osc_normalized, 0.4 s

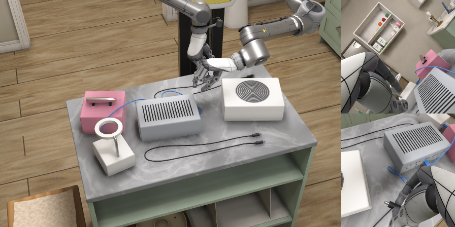R 506 -51 133, -9 46 -88, 63 -66 -41, 0, tips 18 40 122, 19 62 124, 7 48 67, -11 47 60. L 711 -112 203, 24 -53 -81, 8 84 -53, 7, tips 16 -34 134, 16 -68 135, 7 -47 80, -11 -43 72. Base. Camera 2025 -300 1338, -72 4 -69, 8 100 -3

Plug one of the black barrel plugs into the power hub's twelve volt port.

[0.151, -0.257, -0.002, 0.135, 0.088, -0.426, 1.00, 0.000, 0.000, 0.000, 0.000, 0.000, 0.000, 0.000, 0.000, 0.000, 0.000, 0.000, 0.000, -0.002, -0.001, -0.003, 0.000, 0.000, 0.000, 0.86, 0.000, 0.000, 0.000, 0.000, 0.000, 0.000, 0.000, 0.000, 0.000, 0.000, 0.000, 0.000, 0.000, 0.000, 0.000]
